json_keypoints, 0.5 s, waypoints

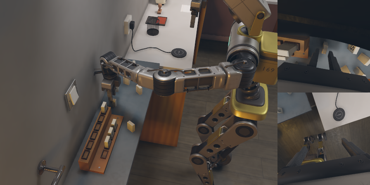R 300 -220 281, 0 0 -100, 0 -100 0, 110. L 585 253 75, 0 0 -100, 3 -100 0, 29. Camera 171 1117 983, 22 -70 -68, -95 -31 1
{"right": {"points": [299.8, -220.3, 401.2, 299.9, -155.4, 281.2, 299.9, -285.4, 281.3]}, "left": {"points": [585.5, 253.1, 195.2, 585.8, 228.9, 75.1, 584.1, 278.0, 75.3]}}

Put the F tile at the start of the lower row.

{"right": {"points": [299.5, -219.8, 401.3, 299.5, -154.8, 281.3, 299.5, -284.8, 281.4]}, "left": {"points": [586.9, 250.3, 184.0, 587.7, 225.9, 63.9, 586.0, 275.1, 64.0]}}
